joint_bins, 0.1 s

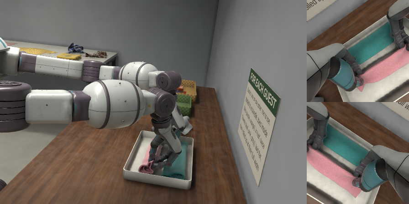R joints 130 20 -99 62 94 -73 41, 918 -28 848, -44 8 -90, 90 8 -43, 0, tips 23 44 154, 30 66 155, 6 61 154. L joints 116 28 -71 63 76 -85 27, 925 153 849, -44 -6 -90, -89 14 43, 6, tips 23 -41 153, 30 -68 155, 5 -68 155. Torso joints 293. Base. Camera 984 -953 1402, -10 94 -33, 99 13 9

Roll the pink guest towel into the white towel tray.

128 128 128 127 128 128 127 0 128 128 128 128 128 128 128 128 128 128 127 128 127 128 128 127 0 128 128 128 128 128 128 128 128 128 128 128 128 128
